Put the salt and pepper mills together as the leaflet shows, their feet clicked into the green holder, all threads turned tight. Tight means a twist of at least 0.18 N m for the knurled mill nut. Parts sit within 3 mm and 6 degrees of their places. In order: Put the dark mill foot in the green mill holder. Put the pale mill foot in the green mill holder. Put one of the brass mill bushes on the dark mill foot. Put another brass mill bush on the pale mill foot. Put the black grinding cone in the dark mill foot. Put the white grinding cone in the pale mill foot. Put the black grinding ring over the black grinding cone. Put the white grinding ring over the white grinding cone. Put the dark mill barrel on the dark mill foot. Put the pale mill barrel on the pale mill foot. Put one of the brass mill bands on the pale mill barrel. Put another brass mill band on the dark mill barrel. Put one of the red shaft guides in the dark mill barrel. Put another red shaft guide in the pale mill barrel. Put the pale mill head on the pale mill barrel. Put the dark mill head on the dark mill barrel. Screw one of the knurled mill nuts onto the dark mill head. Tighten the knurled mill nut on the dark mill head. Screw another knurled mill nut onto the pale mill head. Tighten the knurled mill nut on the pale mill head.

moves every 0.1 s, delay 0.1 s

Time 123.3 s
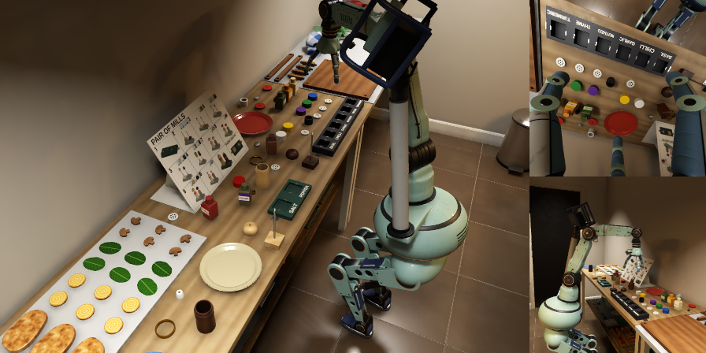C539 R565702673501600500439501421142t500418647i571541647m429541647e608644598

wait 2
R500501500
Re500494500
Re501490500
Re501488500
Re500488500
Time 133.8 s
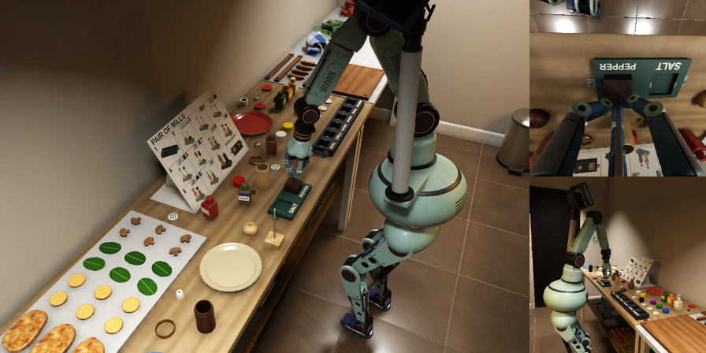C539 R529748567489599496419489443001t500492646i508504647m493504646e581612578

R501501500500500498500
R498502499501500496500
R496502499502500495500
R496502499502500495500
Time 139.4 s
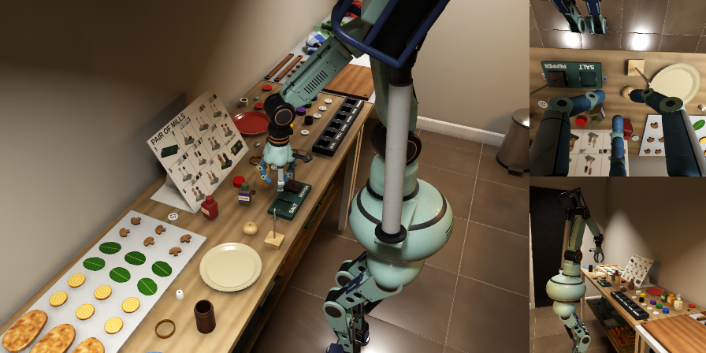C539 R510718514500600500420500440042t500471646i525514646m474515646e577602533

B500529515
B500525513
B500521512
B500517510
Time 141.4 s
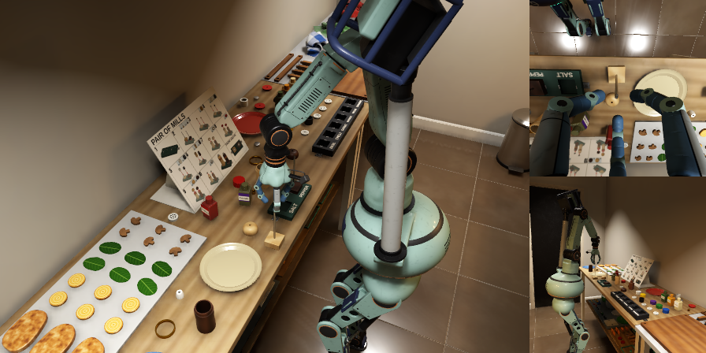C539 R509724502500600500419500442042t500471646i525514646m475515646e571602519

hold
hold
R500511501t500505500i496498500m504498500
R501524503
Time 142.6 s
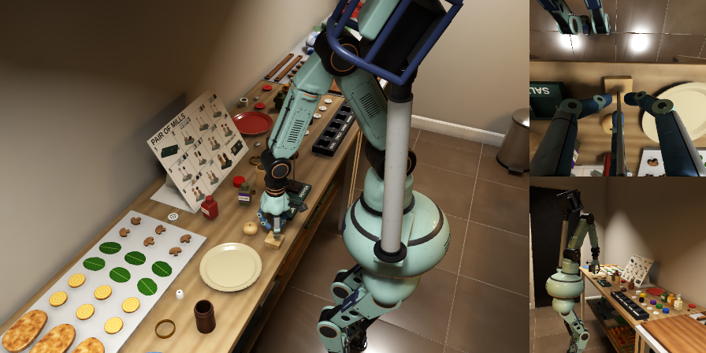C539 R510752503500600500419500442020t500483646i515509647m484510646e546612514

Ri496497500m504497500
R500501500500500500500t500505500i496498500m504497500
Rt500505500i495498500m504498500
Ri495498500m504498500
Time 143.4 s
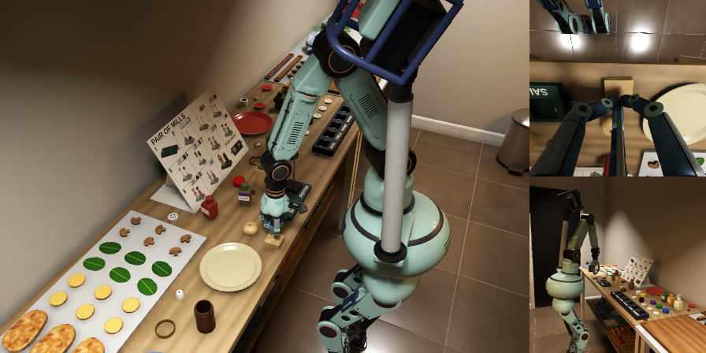C539 R510753503500600500419500442003t500493647i510506647m492505647e546612514

Rt500504497i491494496m506497496
R500498500t500508495i486492493m510495493
R500486500t500510494i485491491m512493492
R500472500i486492492
R501458503m512494493
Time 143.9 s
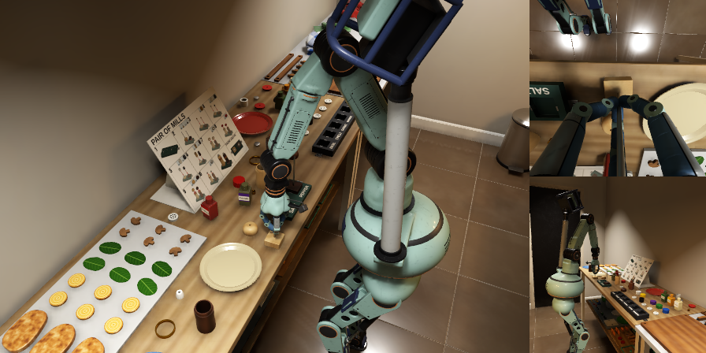C539 R509748503500600500419500442001t500494646i508505647m492504646e552609515

R502451508t500509495
R504456523500501500500
R507468537
R508482548
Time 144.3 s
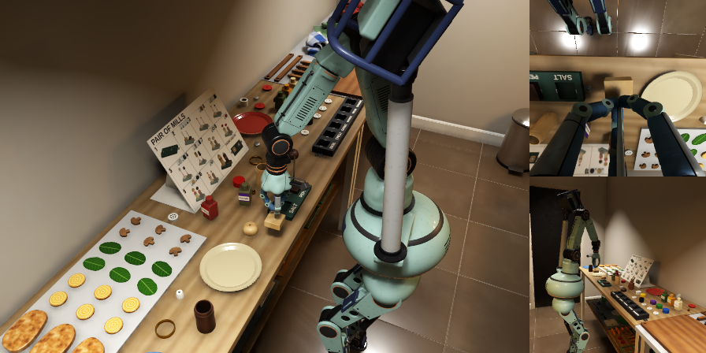C539 R511730510499600500418500442001t500494646i508505647m492504646e570602520

R509494553
R511503554
R510510552m513495492
R508525544501501500500
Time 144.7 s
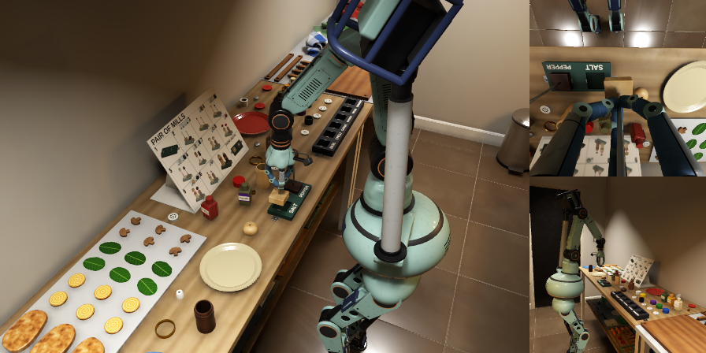C539 R515728532500600499418499443000t500494646i508504647m492504646e573602524

R506538532
R503538517
R501531506
R501516501
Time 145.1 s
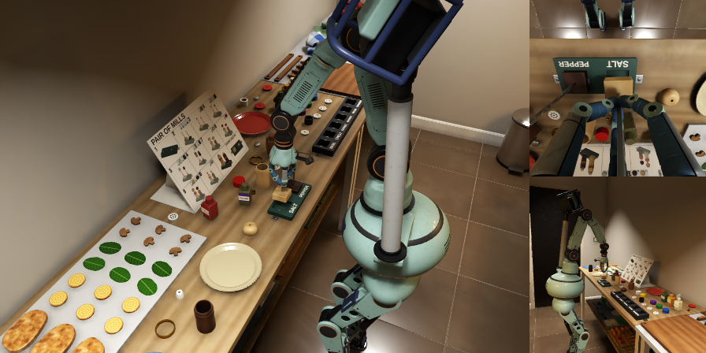C539 R517742544500600499418500443000t500494646i508504647m492504646e560606530

R501505500
Rt500507496i488494493m511496494
Rt500506497i490495494m509497495
hold
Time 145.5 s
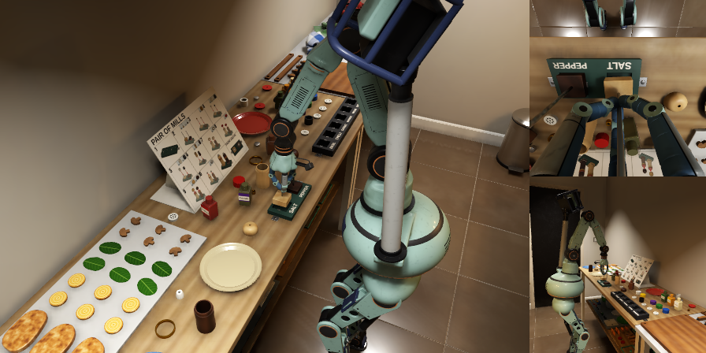C539 R517744544500600500418500443001t500493646i508505647m492505646e559607530

hold
R499501499501501498500
R498503498501502496500
R497505498502503494500
R498505498503503493500
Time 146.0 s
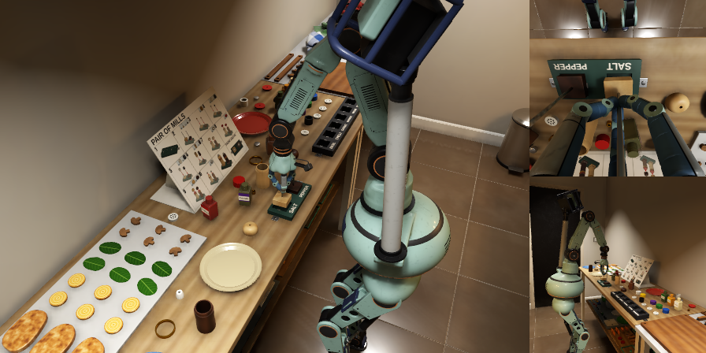C539 R517745543504600501417504445001t500493646i508505647m492505646e555608530

R498504498502502493500
R499504499t500507496i489494494m511496494
R500504500t500508496i487493493m512495494
R499503500t500509495i486493492m513495492
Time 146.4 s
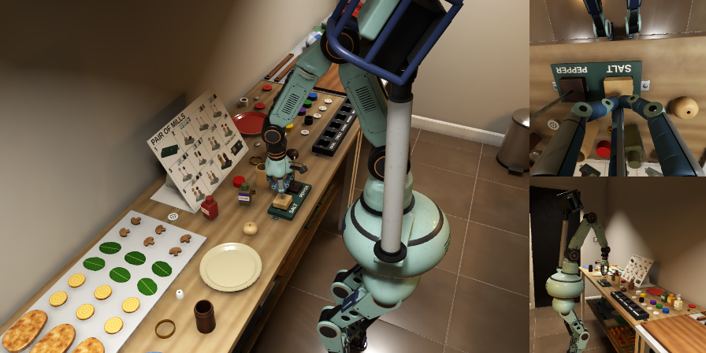C539 R516747543512599504416512447001t500493646i508505647m492505646e551610530

R498501499
R497500498
R497500499
R500501500500500502500
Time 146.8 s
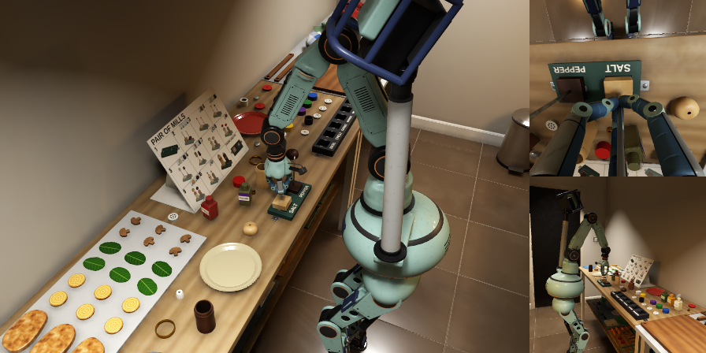C539 R515748542511599504416512447001t500494646i508505647m492505646e550611530

R502502501499500504500
R503502501498500505500
R504503502498500506500
R504503502498500506500
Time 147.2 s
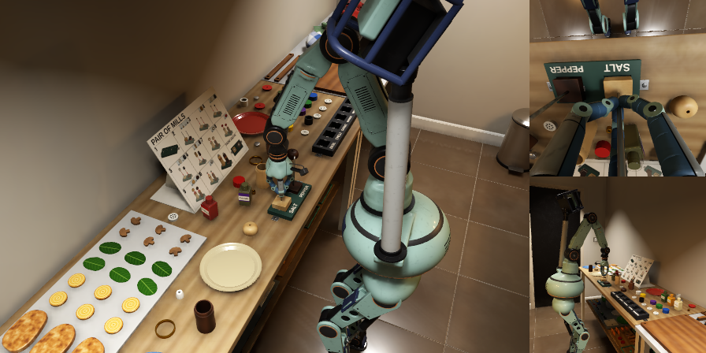C539 R516749543506600502415506447001t500494646i508505647m492505646e552610531

R504502502499500504500
R502503501500500502500
R501504500500500501500
R500505500
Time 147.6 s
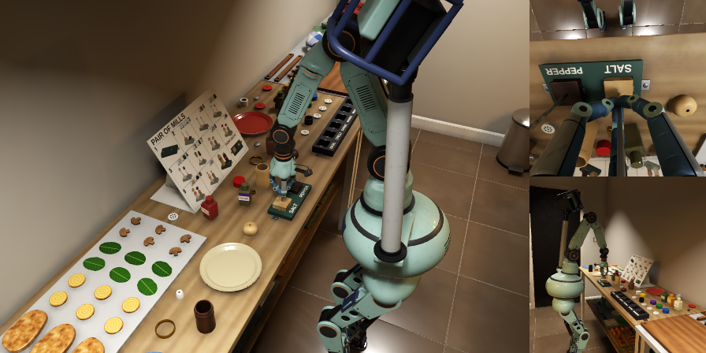C539 R517750543501600500415501447001t500494646i508505647m492505646e553610532

R500505500
R500507500
R500509500
R500511500i486492491m511493493
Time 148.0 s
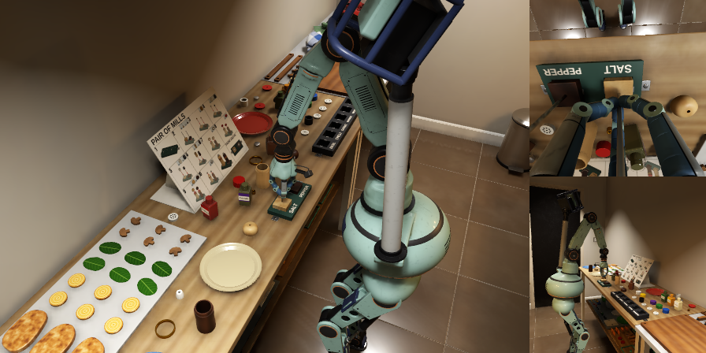C539 R517751543500600500415500447000t500494646i508505647m492505646e552610532

R500512500
R499500500
R500500500
hold
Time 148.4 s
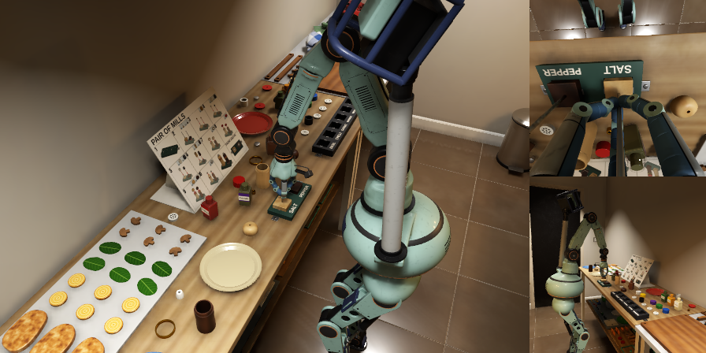C539 R517751543500600500415500447000t500494646i508504647m492504646e553610532

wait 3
Rt500507496i489495494m509496495
R500500500t500502499i496498498m503498498
R500499500t500499500i501500500m499501500
R500496500t500497500i503501500m497501500
R500486500500498500500t500495500i504502500m496502500
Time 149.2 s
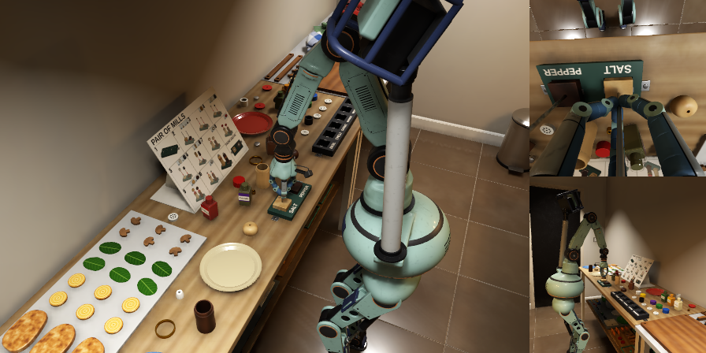C539 R517750543500600500415500447003t500492646i510505647m490505646e553609531

R500474500500497500500t500481500i514509499m485509500
R500462500500496500500t500474500i522514499m476515500
R498455501500495500500t500469500i526516499m474516500
R490459506500494500500m482511500
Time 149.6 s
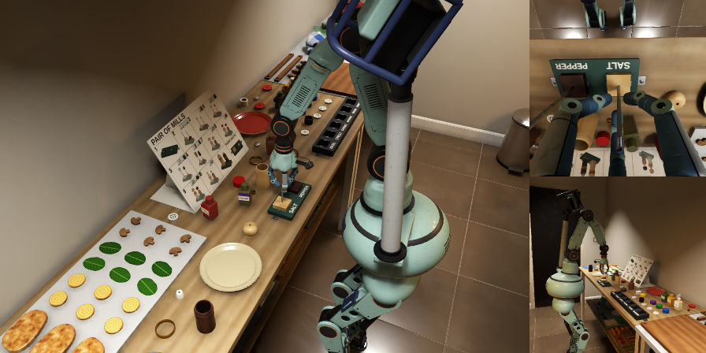C539 R517737543500600501418500443040t500472647i524514647m475514646e568603527

R481469512500494499500t500488500
R473491520500494499500i504503500
R469511527500495500500
R471520534500495500500
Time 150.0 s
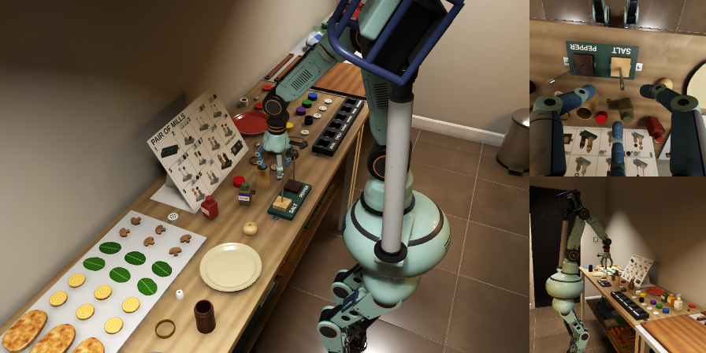C539 R508728550500600500423501436073t500455647i539522646m462522646e563605529

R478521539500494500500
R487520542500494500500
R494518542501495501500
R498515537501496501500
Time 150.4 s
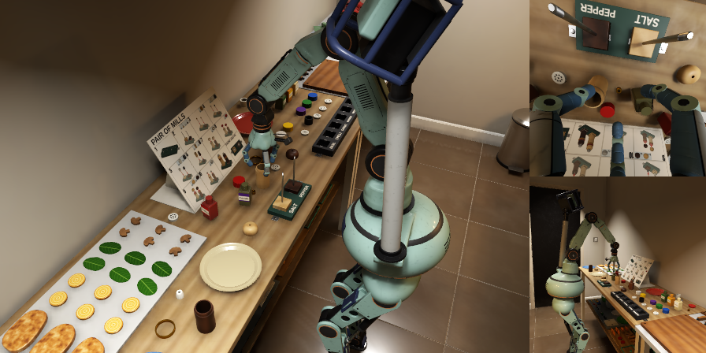C539 R500737567501600500429500429073t500455647i539523646m462522646e551612540

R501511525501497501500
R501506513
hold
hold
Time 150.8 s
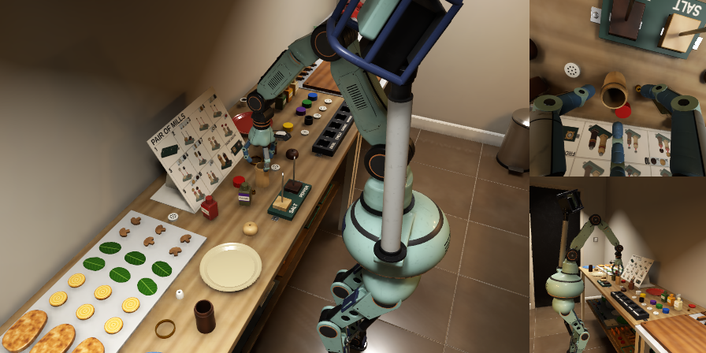C539 R499741576500600500432500427073t500455647i539523646m462522646e549615543

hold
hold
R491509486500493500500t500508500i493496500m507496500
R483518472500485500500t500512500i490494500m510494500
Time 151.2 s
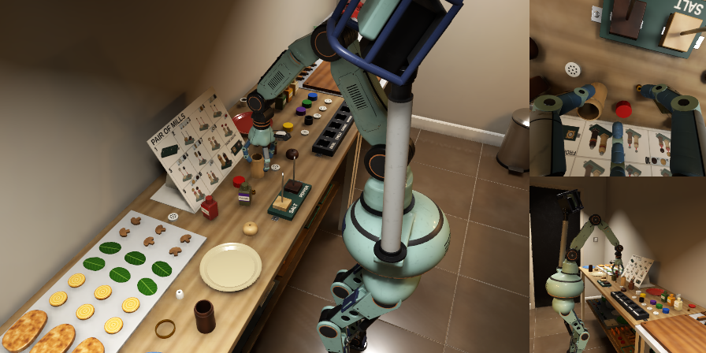C539 R499741575500600501433500426073t500455647i539523646m462522646e547615543

R482524470500483499500t500512500i490494500m510494500
R484526474500484500500t500512500i490494500m510495500
R491517486499490500500t500502500i498498500m502499500
R498506495t500506498i493496498m507496498
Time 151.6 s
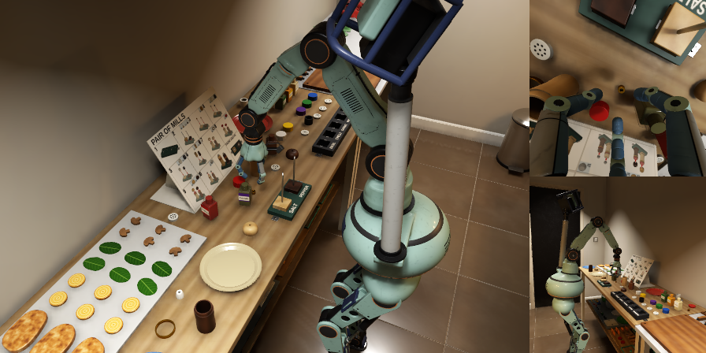C539 R492751563501600500452501412046t500470647i528516646m473516646e539620541

R500500500500500501500t500502500i499499500m501500500
Rt500506499i494497499m505497499
R500500500t500501501i499499501m501499501
Rt500502500i497498500m503498500
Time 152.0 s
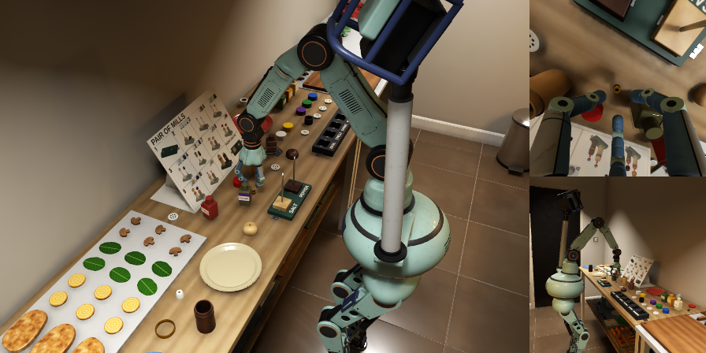C539 R492752563500600500453500412038t500474646i524514646m476514646e539620541

R500502500t500503501i497498501m502499501
R500509501t500504501m503498501
R500518502t500504500i497498500m503498500
R500524501t500506500i496498500m504498500
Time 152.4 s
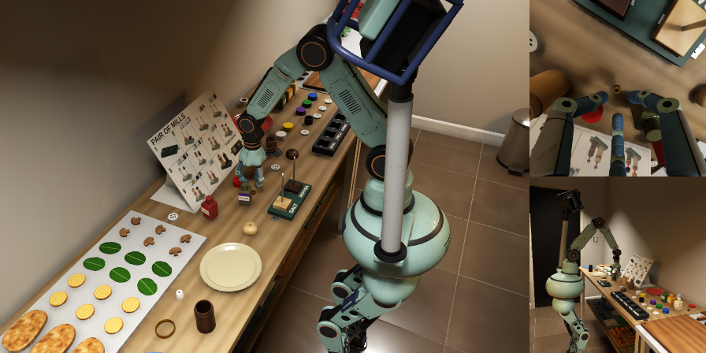C539 R492754563500600500453500412032t500477647i521512647m479512647e537622542

R500526500t500506500i496498500m504498500
R500521500t500505500i496498500m504498500
R500514500t500506500i496498500m504498500
R501507500t500506500i496498500m504498500
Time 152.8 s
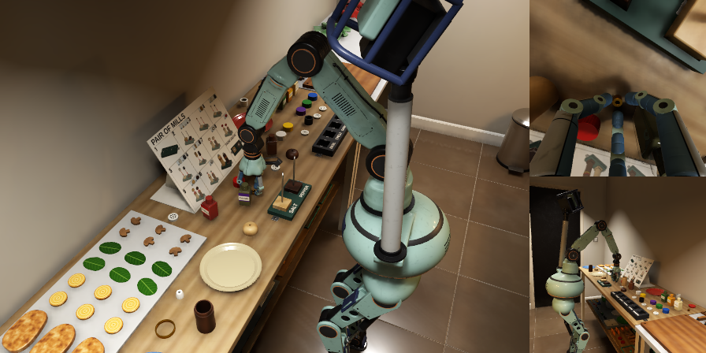C539 R491764564500600500453500412021t500483647i517510647m483510647e532628545

Rt500505500i496498500m504498500
Rt500505500i496497500m504498500
Rt500506500i496497500m504497500
Rt500502499i498499499m502499499
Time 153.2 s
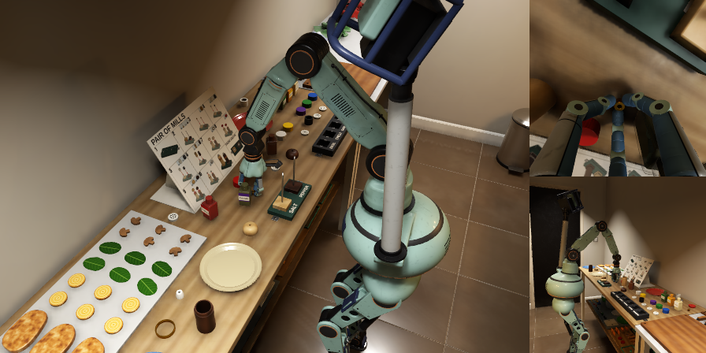C539 R492765564500600500453500412013t500488647i513508647m486508647e532628545

Rt500506496i492496495m508495495
Rt500510493i486492491m514492491
Rt500513493i484491490m517490490
hold
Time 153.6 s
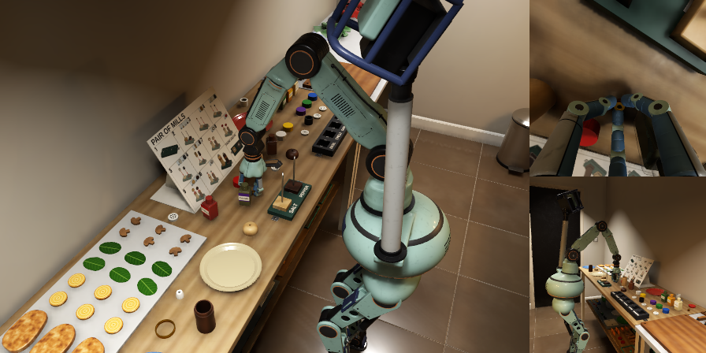C539 R492765564500600500453500412010t500490646i512507646m487507646e531628545

R500499500m516491491
R500488500
R500475500499499500500
R503462498500495500500
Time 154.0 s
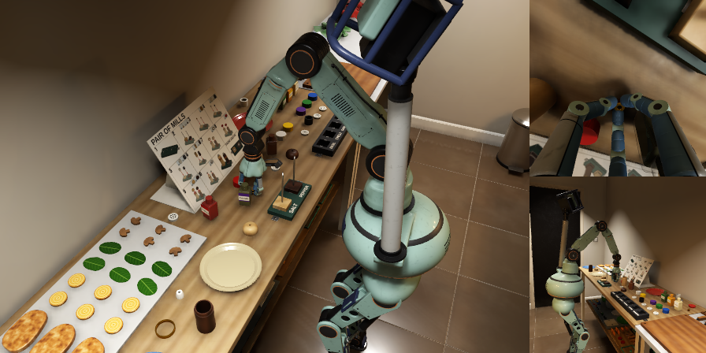C539 R492762564500600500453500411009t500490646i512506646m487508646e535625544

R507456496500490500500
R516458491500486500500
R525463487500483499500
R532467487500482499500t500511494i485494491m516490490
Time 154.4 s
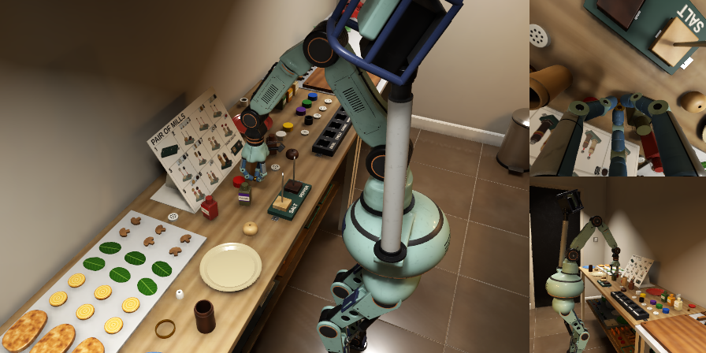C539 R497744561500600500469500405009t500490646i512506646m487508646e549613537

R536469490499482499500
R538469497499482500500
R537470504500482500500
R535471511500483499500
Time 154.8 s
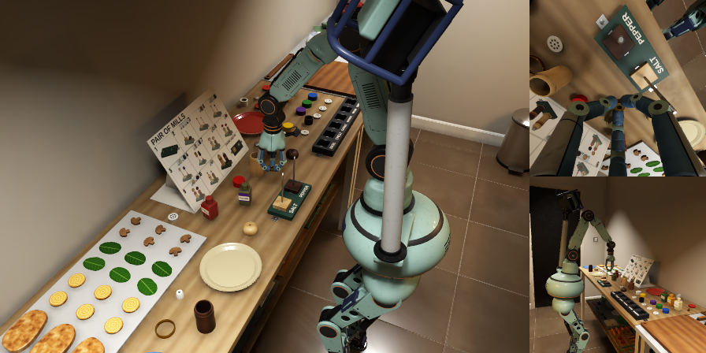C539 R513730558499600500496500400009t500490646i511507645m487508646e568604530

R533474516500484499500
R526486516500490499500
R517499511
R508503507
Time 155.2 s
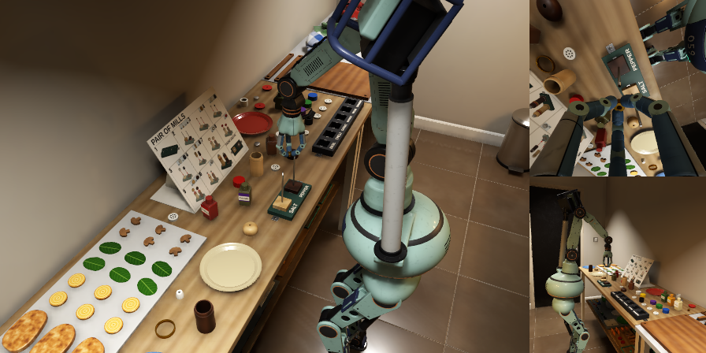C539 R525721564500600500515500401009t500490646i511507645m487508646e577601526

hold
hold
hold
R501501501
